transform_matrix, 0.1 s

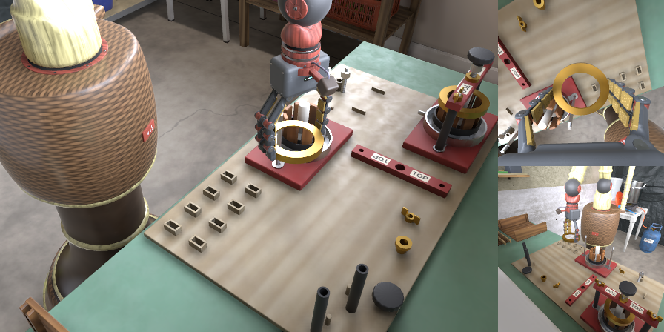R 565 -92 948, 1 -1 -100, -68 -73 0, 110. Camera 663 -780 1530, -19 70 -69, 96 26 0
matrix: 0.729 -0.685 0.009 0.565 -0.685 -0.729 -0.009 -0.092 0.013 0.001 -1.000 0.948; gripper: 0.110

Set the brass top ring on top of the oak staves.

matrix: 0.728 -0.685 0.008 0.564 -0.685 -0.728 -0.009 -0.046 0.012 0.001 -1.000 0.975; gripper: 0.100
